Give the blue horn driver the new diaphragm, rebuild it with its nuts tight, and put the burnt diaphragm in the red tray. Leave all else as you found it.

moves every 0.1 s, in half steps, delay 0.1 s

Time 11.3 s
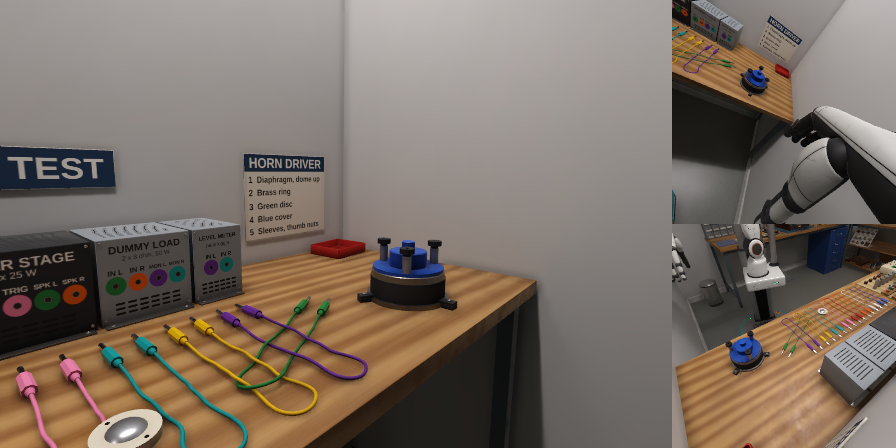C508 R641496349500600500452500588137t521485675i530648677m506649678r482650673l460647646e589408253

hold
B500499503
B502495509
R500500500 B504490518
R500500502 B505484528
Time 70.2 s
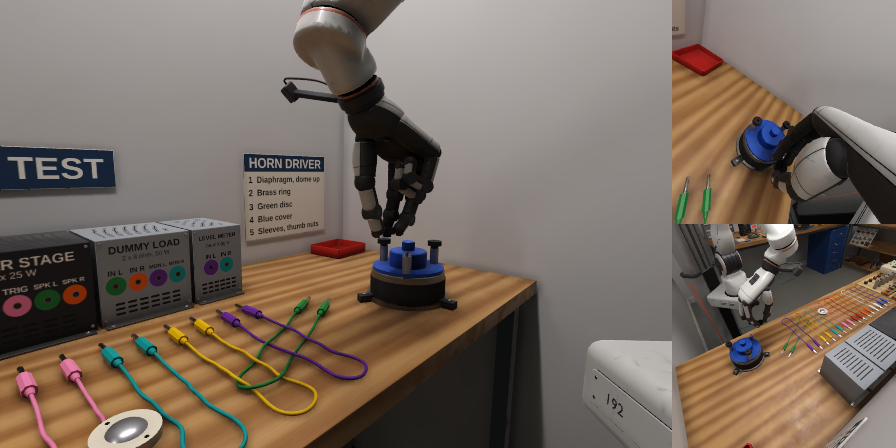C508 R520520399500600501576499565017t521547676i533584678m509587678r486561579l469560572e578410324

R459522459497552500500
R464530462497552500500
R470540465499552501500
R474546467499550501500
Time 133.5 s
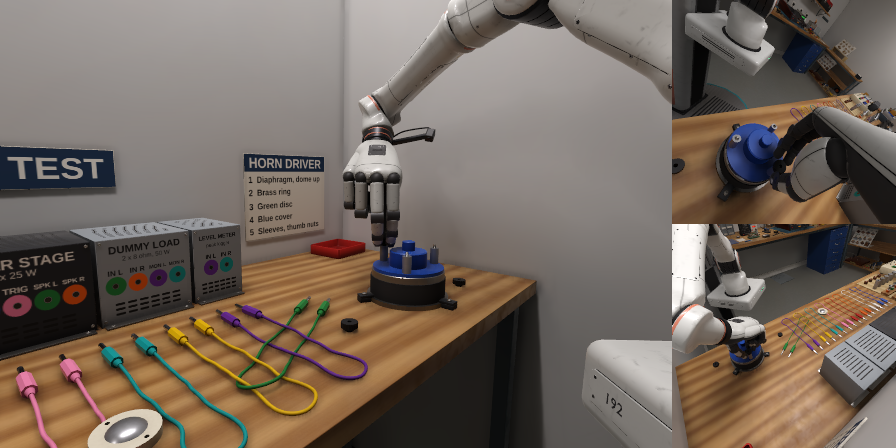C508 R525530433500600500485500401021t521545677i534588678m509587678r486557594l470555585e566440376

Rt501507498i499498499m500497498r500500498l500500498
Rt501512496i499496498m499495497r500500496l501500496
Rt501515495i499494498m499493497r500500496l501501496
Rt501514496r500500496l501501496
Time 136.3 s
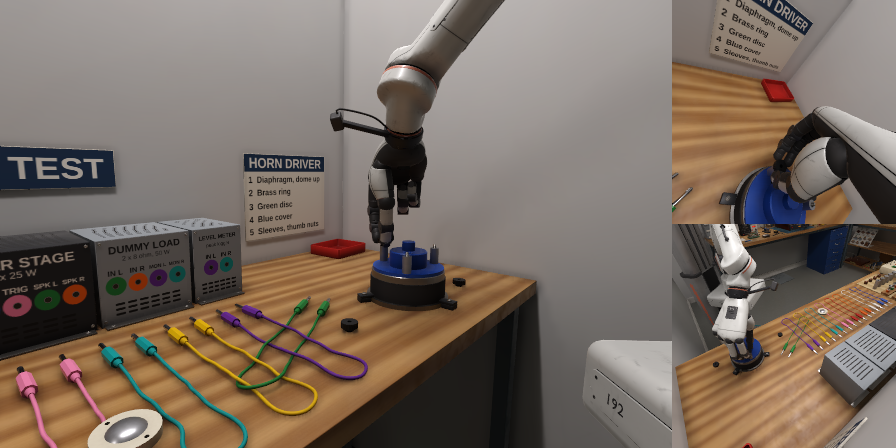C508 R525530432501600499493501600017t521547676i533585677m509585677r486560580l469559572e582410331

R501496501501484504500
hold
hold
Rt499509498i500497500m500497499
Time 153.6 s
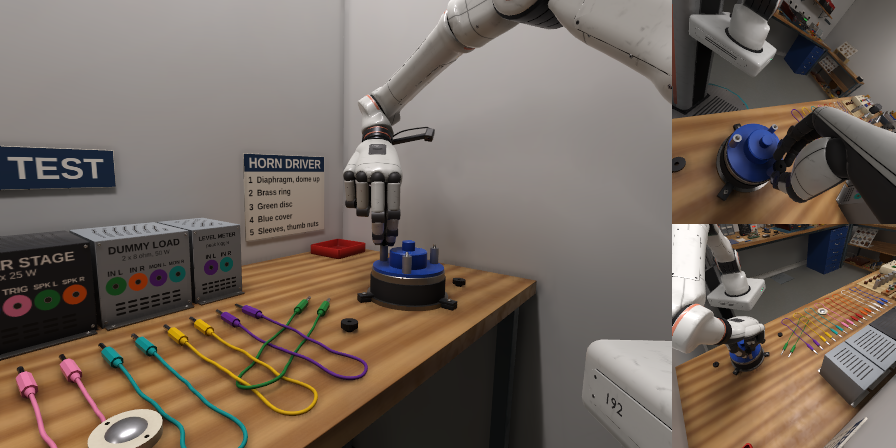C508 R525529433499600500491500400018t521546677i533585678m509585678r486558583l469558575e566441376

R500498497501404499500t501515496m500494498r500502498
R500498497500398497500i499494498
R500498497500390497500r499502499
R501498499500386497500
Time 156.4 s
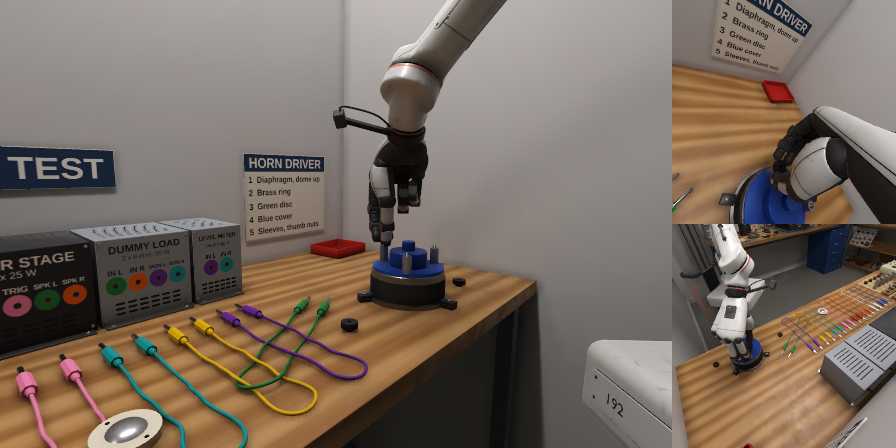C508 R525529432500600499503501600021t521544677i534586678m509586678r486561579l469559572e583410330

R500500500501576499500t501495500i500506500m500506500r500499502l500499502
R500500500500590497500t501495499r500498506l501497504
R500500500500596497500t500497499i500504500r500498505l501497507
R500502497499598499500r500498508l501499504
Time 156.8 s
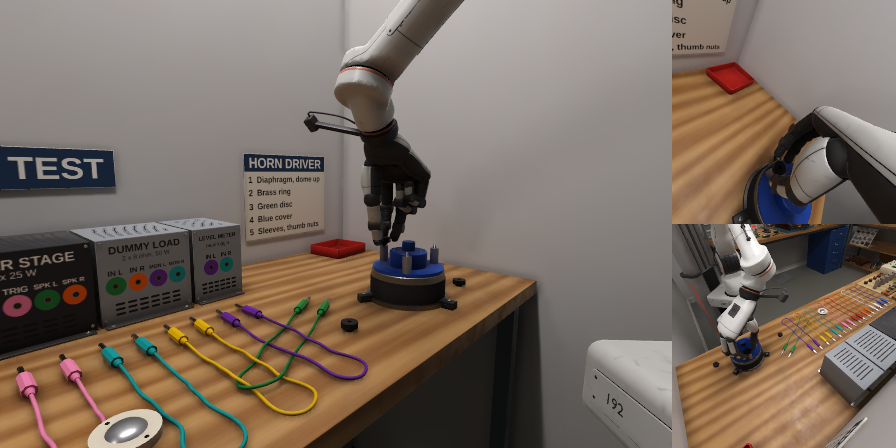C508 R525529433499600500551500586030t522540677i534591678m509592678r486560582l469558574e574413336

R500502497499604499500t500501500m500501500r500500505l500500502
R501502499497606497500r500501505l501500502
R501502499497608497500r500500503l501500502
R501504499497614500500r500500503l501500502
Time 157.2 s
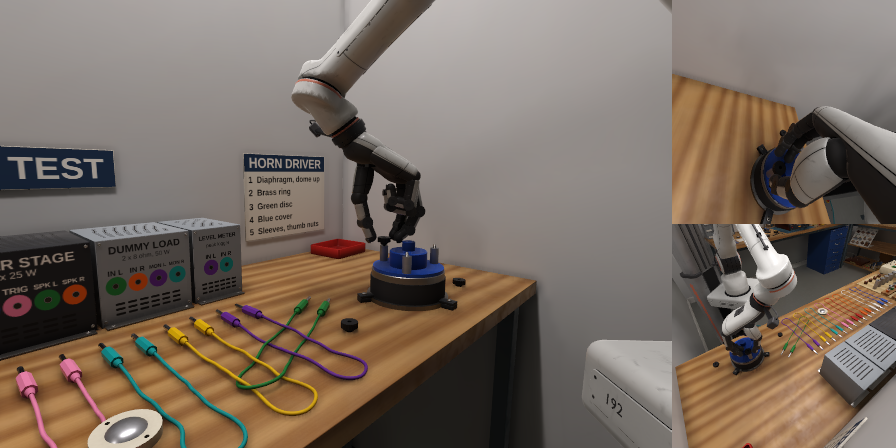C508 R525529433500600501599500516032t522540676i534593678m509593678r486559590l469556580e560424350

R500504497499614501500r500499502l500500502
R503502497499614501500r500499502l500500502
R503500497499612501500l500500503
R503500497499612501500
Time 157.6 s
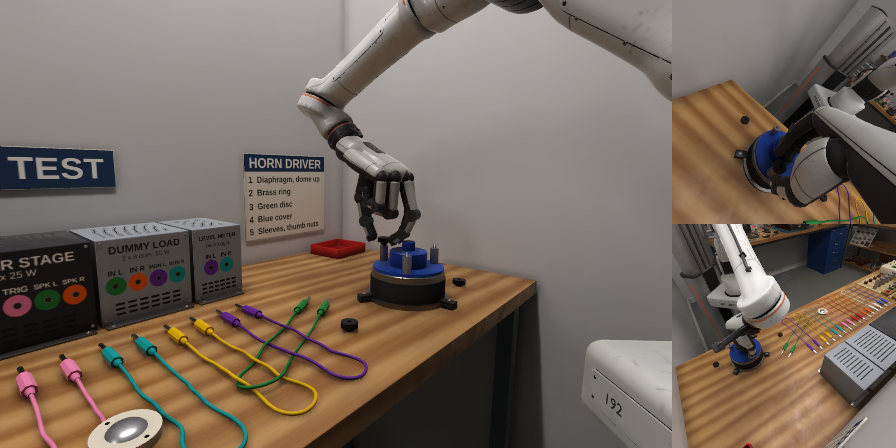C508 R525529433500600501576501435032t522540676i534593678m509593678r486557593l469556583e554438367

R503500497497604503500l501499502
R503498497498598504500
R503498497500594503500
R501496499500574503500
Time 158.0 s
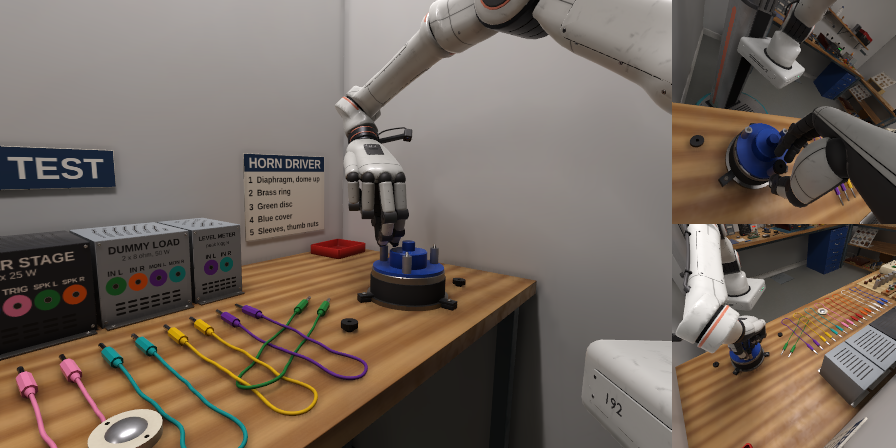C508 R525529433501600501509500400032t522540676i534593678m509593678r486557594l470555585e561443376

R501496499498534504500
hold
hold
R500498497501500501500
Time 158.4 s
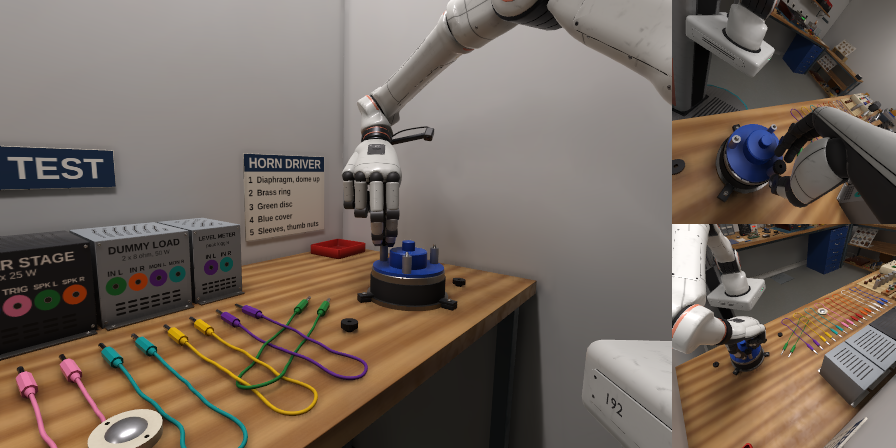C508 R525529433500600500485500401032t522540676i534593678m509593678r486557594l470555585e566440376

hold
hold
R501498499t500504500i500495500m500495500
Rt500510500i500490500m500490500
Rt500503500i500499500m500499500l500500499
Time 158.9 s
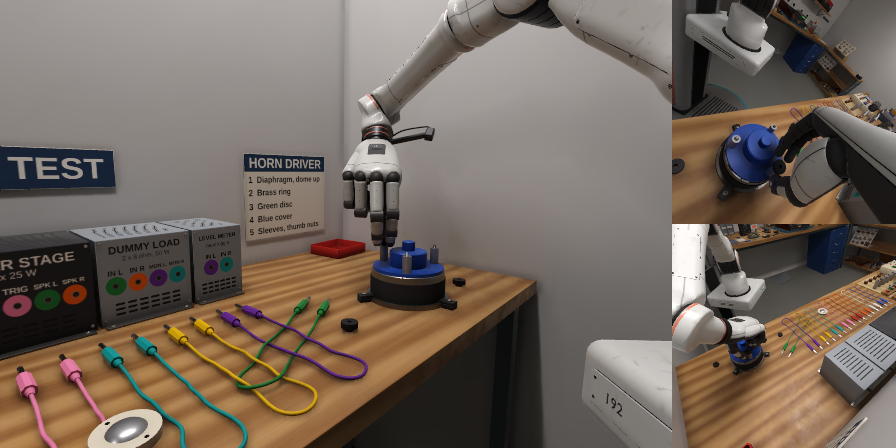C508 R525529433500600500485500401030t522541676i534592678m509592678r486557594l470555585e566440376

Rt500499500i500499500m500499500
Rt499500500i500499500m500499500
Rt500507499i499494499m499495499r500500499l500500499
Rt501513497i499493498m499493498r500500496l501501496
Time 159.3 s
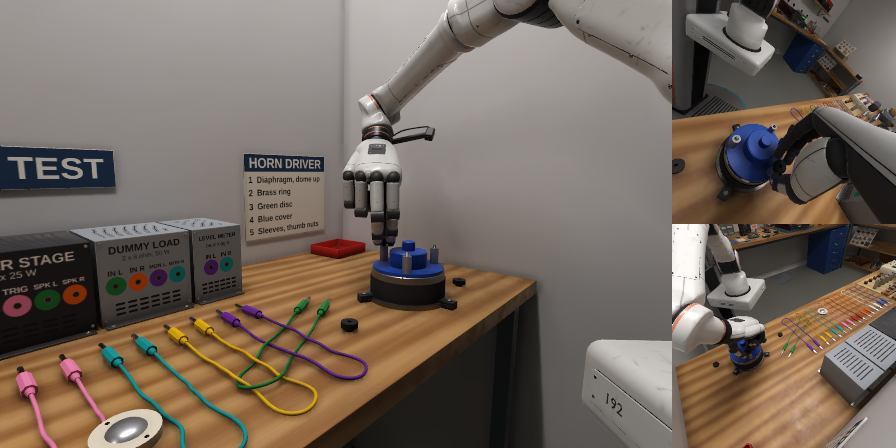C508 R525529433500600500485500401023t521544676i534587678m509588678r486557594l470555584e566440376

Rt501515496i499493498m499493497r500500496
Rr500500496l501501496
Ri499493498m500494498r500500496l501501497
Rr500500496l501501497
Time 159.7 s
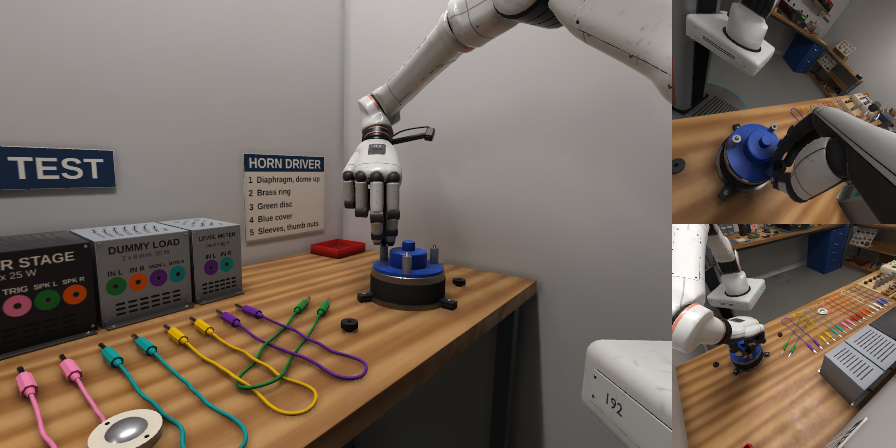C508 R525529433500600500485500401017t521547676i534584678m508585677r486557590l470556581e566440376

Rr500501496l500501497
R500498497500478500500r500501496l500501497
R500498497500442500500
R500498497500416500500t501514496r499501496l500501497
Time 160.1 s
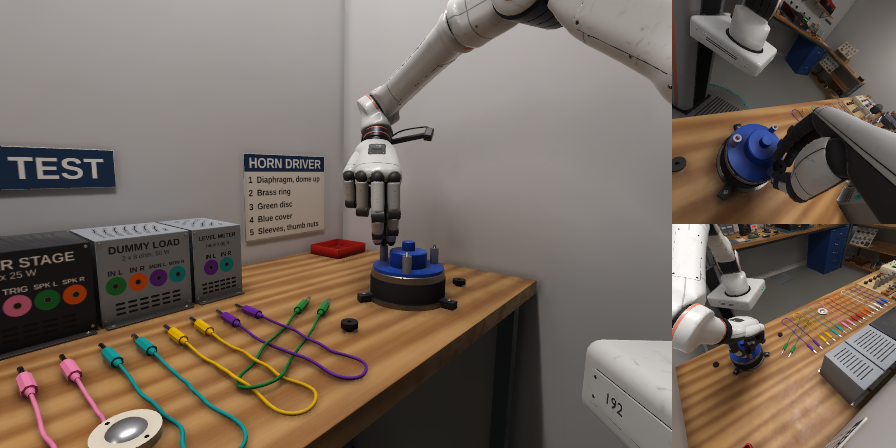C508 R525529433500600500492500400017t521547676i534584678m509585678r486558584l470558576e565441376

R500498497500406500500
R501498499500400497500
R501498499500390497500r500502499l500501499
R501498499500386497500
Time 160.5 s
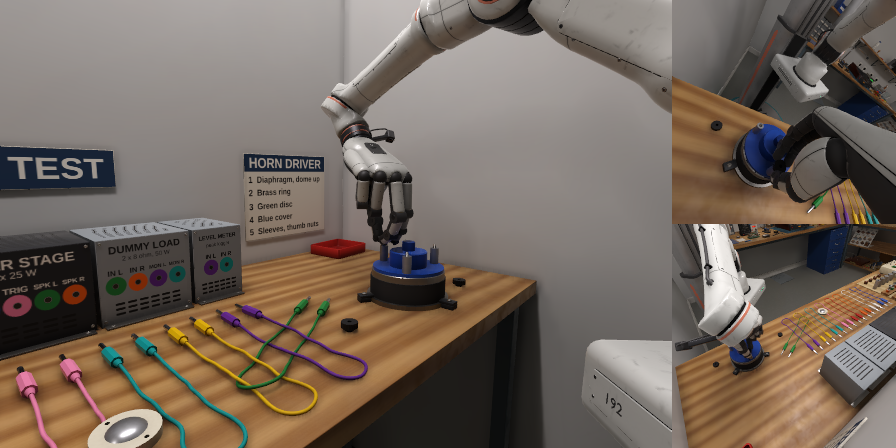C508 R525529433498600500557501418017t522547676i534584678m509584678r486558581l469559573e557442372

R501498499502386496500
R501496499503386497500r499502499
R501496499501386499500
R501496499501390499500
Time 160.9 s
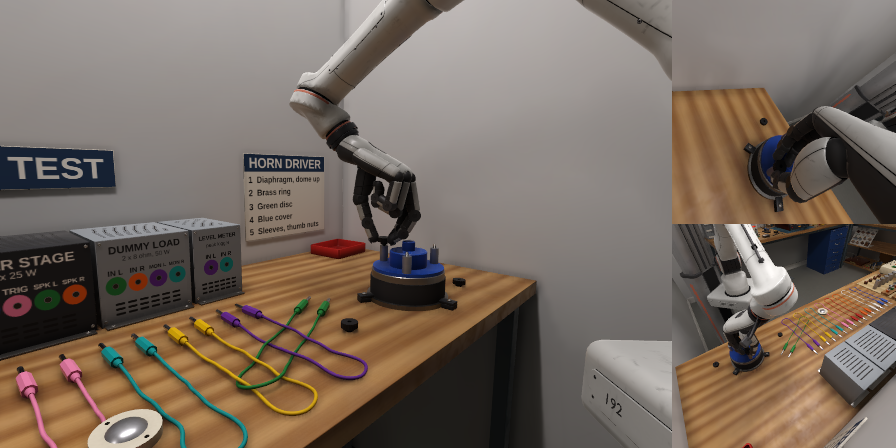C508 R525529433499600499600501490017t522547676i534584678m508585678r486561580l469560572e556431358

R501496499501394499500
R501496499503396500500
R501498499501402501500
R501498499501404501500
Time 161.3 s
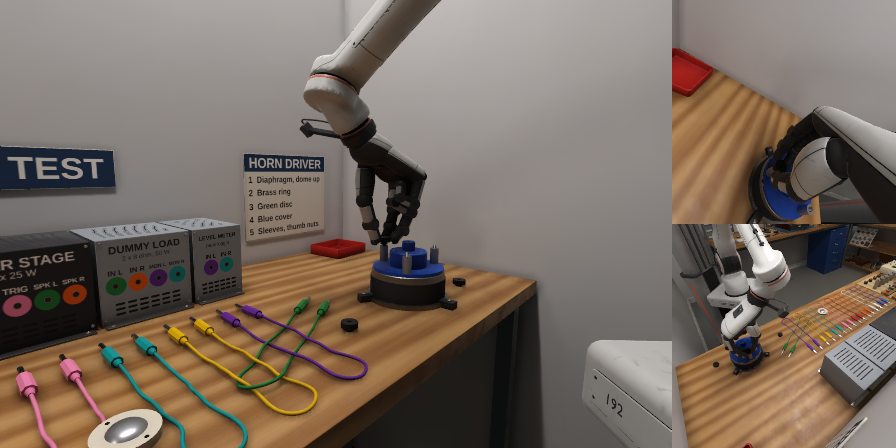C508 R525529432501600499582500558017t522546676i534584678m508584678r485561579l469560572e566417342

R501498499503408503500
R501496499503418503500
R501496499500434503500
R501498499500442503500
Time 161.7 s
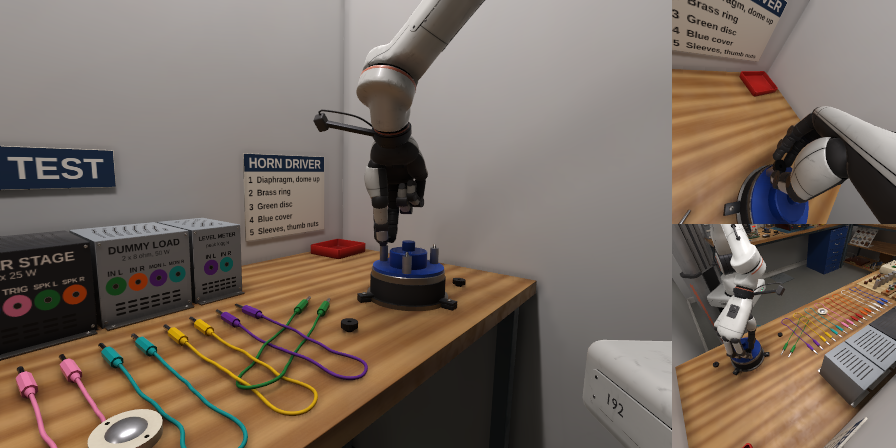C508 R525529432501600499517500599016t522547676i534584678m508584678r485561579l469560572e580411332

R501498499500446503500
R500498500503468503500
hold
R500498500
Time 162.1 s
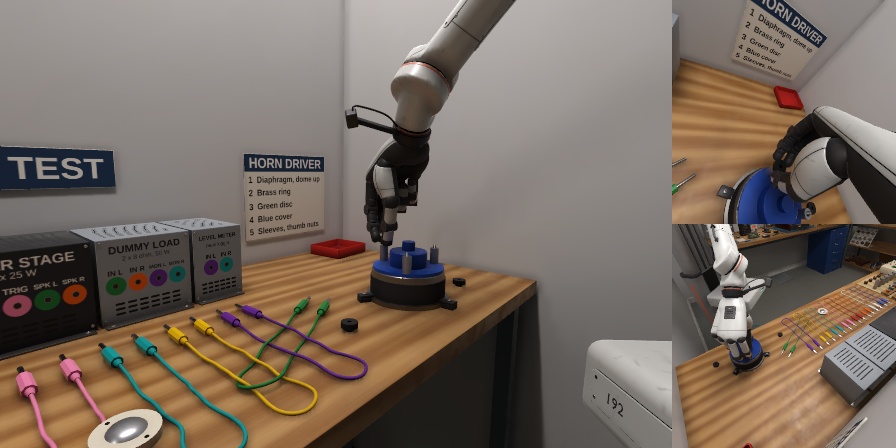C508 R525529432501600500481500598016t522547676i534584678m508584678r485561579l469560572e584409329

hold
R500498500t500510497i499496499m500496498
Rt500503500i500499500m500499500
R500498500500504500500t500499500i500501500m500501500
R500498500499524499500t500499500i500501500m500502500
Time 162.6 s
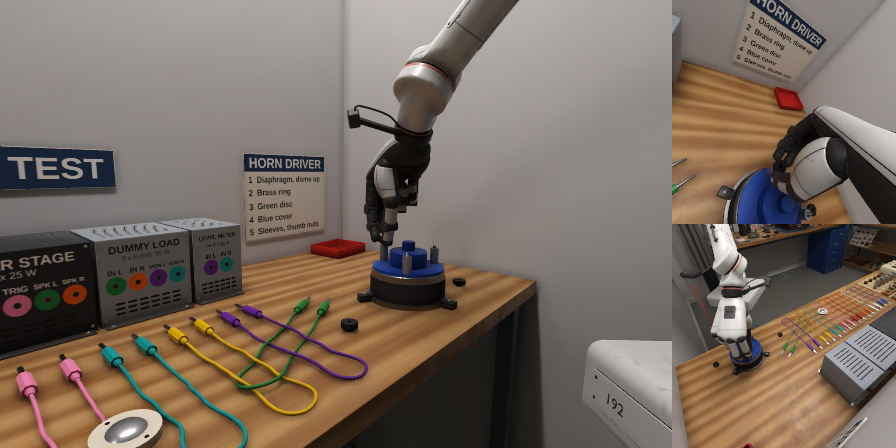C508 R525529432500600500481500598018t522545677i534584678m509585678r485561579l469560572e585409329

R500498500500546500500t500499500i500502500m500502500
R500498500500556500500t500498500i500503500m500502500
R500498500500560500500t500495500i500506500m500506500r500499502l500499502
R500500500501574499500i500506500r500496505l501497504
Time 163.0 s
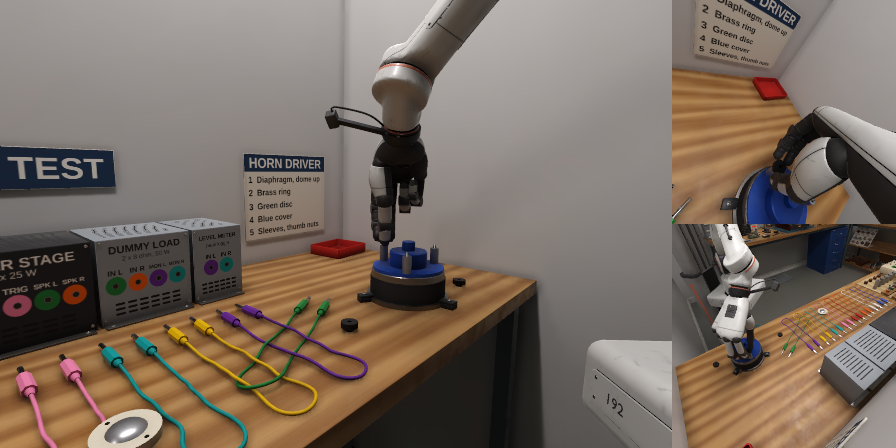C508 R525529432499600500515500599023t521543677i534587678m509588678r485561580l469560572e582410331

R500500500500588497500t500498500r501495506l501497508
R499500499500596497500r500498508l501499504
R499500499499600499500r500500506l500500502
R501502499499602499500r500500503l500500502
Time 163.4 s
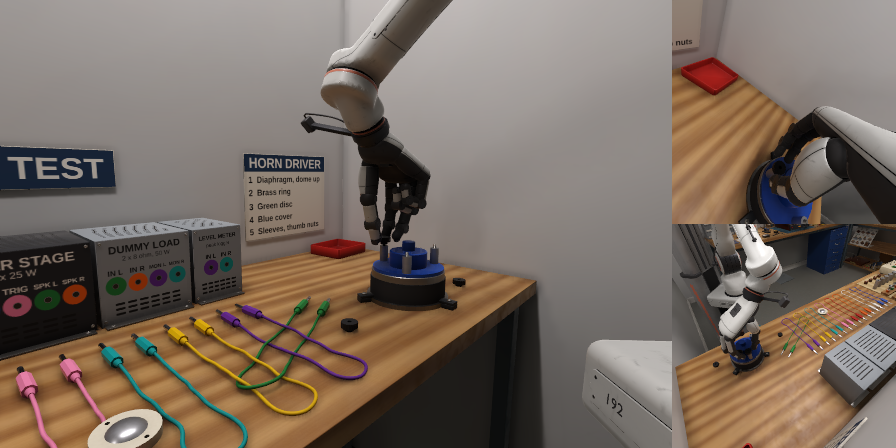C508 R525529433499600501572500569032t521540677i534593678m509593678r486557588l469557579e570415339

R501502499497606497500r500500503
R501502499497608497500r500500503l501500502
R501502499497614500500r500500503l501500502
R501502499499612501500l501500502
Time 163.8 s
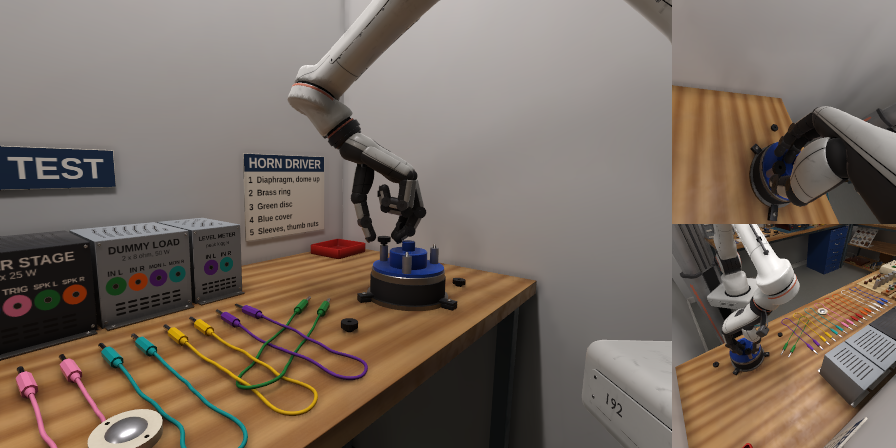C508 R525529433500600501600500494032t521540677i534593678m509593678r486557592l469557581e557428355

R501502499499614501500l500500502
R501502499499614501500l500499502
R504500499499608501500
R503498497499604501500l501499501
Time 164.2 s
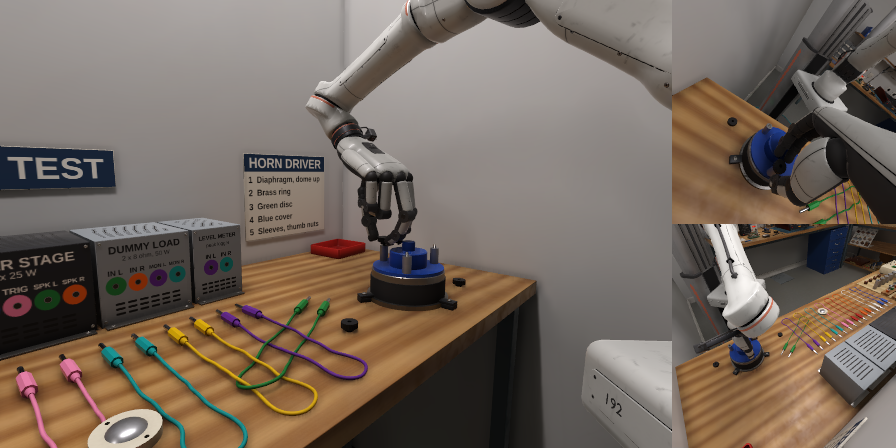C508 R525529433500600501568501427032t521540677i534593678m509593678r486557593l469556584e555441370

R503498497498598504500
R501498499498594504500
R501496499500572503500
R501496499500534503500
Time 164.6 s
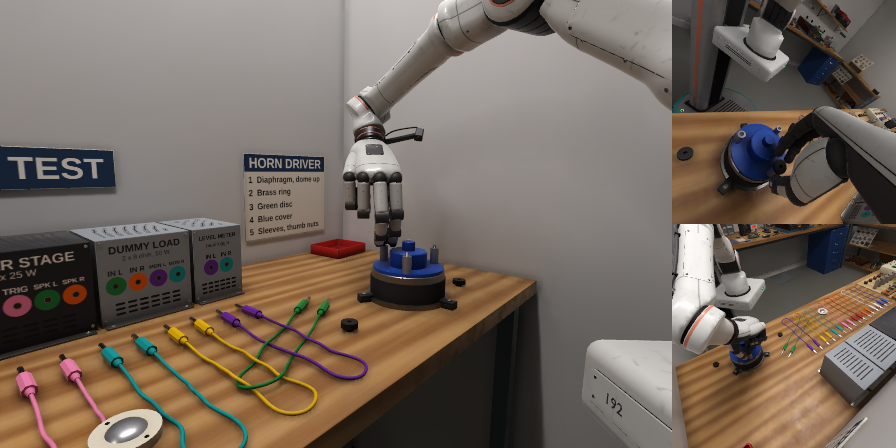C508 R525529433501600500493500400032t521540677i534593678m509593678r486557593l470555585e564442376

hold
hold
Rt500504500i500497500m500497500
Rt500506500i500495500m500495500
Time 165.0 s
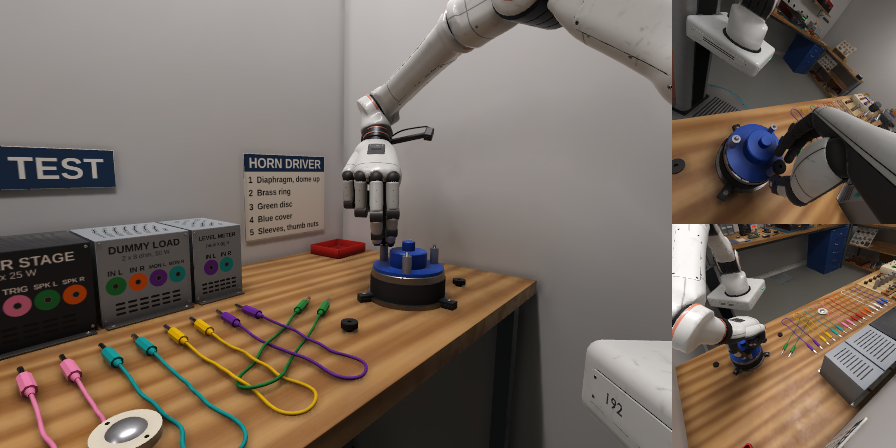C508 R525529433500600500485500401031t521540677i534593678m509593678r486557593l470555585e566440376

hold
Rt500505500i500495500m500495500
Rt500500499i500495500m500495500
Rt500503499i499500500m500500499
